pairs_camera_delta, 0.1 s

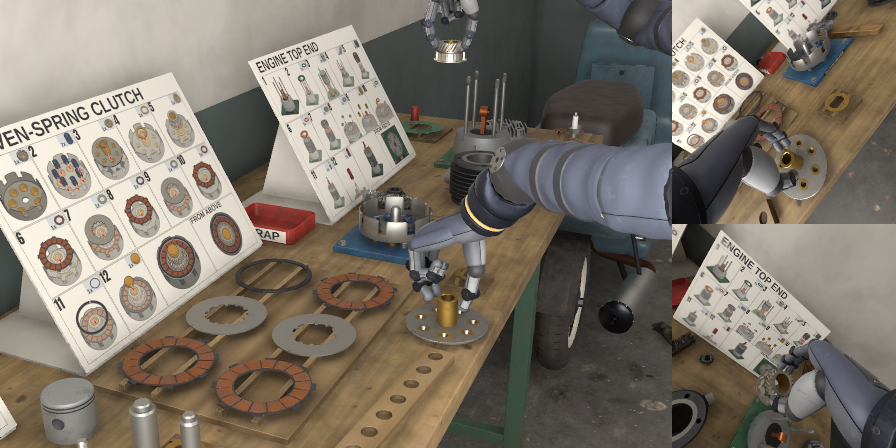R 211 -337 1551, 0 93 37, -93 -13 34, 38, tips 14 20 124, 24 72 125, 6 73 125, -10 43 56, -22 42 51. L 143 91 1076, 0 93 37, 71 26 -65, 36, tips 15 -21 124, 24 -72 125, 6 -73 125, -10 -40 66, -21 -39 60. Base. Camera 532, 0 -93 -37

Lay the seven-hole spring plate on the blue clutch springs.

R: position x=+0 y=-1 z=-1 grip=-15 thumb thumb_x=+2 thumb_y=+28 thumb_z=-8 index index_x=-2 index_y=-14 index_z=-3 middle middle_x=+0 middle_y=-13 middle_z=-5 ring ring_x=+0 ring_y=-1 ring_z=+0 little little_x=+1 little_y=-1 little_z=+1 | L: position x=+1 y=+4 z=+1 rotation rx=+0.1 ry=+0.0 rz=+0.1 grip=-1 thumb thumb_x=+0 thumb_y=+0 thumb_z=+0 index index_x=+0 index_y=+0 index_z=+0 middle middle_x=+0 middle_y=+0 middle_z=+0 ring ring_x=+0 ring_y=-1 ring_z=-1 little little_x=+0 little_y=+1 little_z=+0 | base forward=+0 left=+0 turn_left=+0.0
